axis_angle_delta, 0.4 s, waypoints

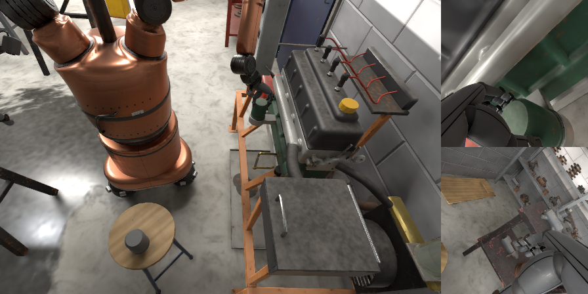R 510 -125 985, 0 0 -100, 100 0 0, 81, tips 13 -10 103, 18 89 104, 3 90 105, -11 90 102. L 192 560 698, 0 -1 -100, 0 -100 1, 55, tips 15 -7 104, 17 -74 106, 3 -75 105, -11 -70 102. Camera 835 194 1303, -59 18 -79, 23 97 5

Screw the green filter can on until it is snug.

right position: 0.0 0.1 0.0
left position: -0.1 0.1 0.0; rotation: 0.00 -0.01 -1.00 46.3; gripper: 4.0; thumb: 0.0 -4.4 -1.4; index: -0.1 2.4 -0.3; middle: 0.1 1.4 -0.2; ring: 0.1 0.4 -0.1
